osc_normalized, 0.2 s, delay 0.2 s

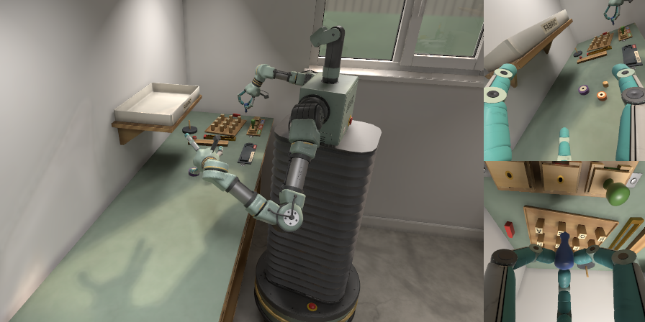R 593 -441 138, 42 13 -90, 14 97 21, 23, tips 0 -22 133, 18 11 132, -13 8 130. L 408 358 240, 68 -71 -18, -71 -70 4, 142, tips 0 82 147, 71 -41 147, -71 -41 147. Base. Camera -248 1394 875, 37 -79 -48, -90 -43 2

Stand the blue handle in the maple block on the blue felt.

[-0.055, -0.189, -0.059, -0.005, -0.002, 0.101, 0.90, 0.000, 0.000, 0.000, 0.000, 0.000, 0.000, 0.000, 0.000, 0.000, 0.000, 0.000, 0.000, 0.000, 0.000, 0.000, -1.00, 0.000, 0.000, 0.000, 0.000, 0.000, 0.000, 0.000, 0.000, 0.000, 0.000, 0.000, 0.000]
